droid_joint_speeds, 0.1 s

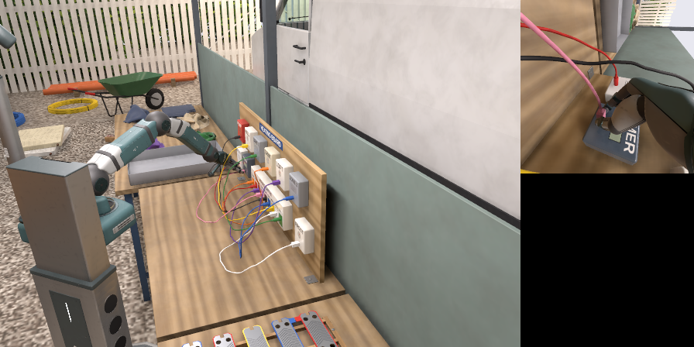R joints 13 64 71 -13 -63, 821 -196 130, 41 -65 -64, 84 54 -1, 3, tips 17 34 124, 17 59 126, 6 45 62. Torso joints 677. Base. Camera -933 -1053 964, 84 36 -40, 38 -93 -4

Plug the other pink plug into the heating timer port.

[-0.03, -0.06, 0.10, -0.04, 0.01, 1.00, -0.009, -0.085, 0.033, -0.016, 0.082, 0.034, 0.000, 0.000, 0.000, 0.000, 0.000, 0.000, 0.00]
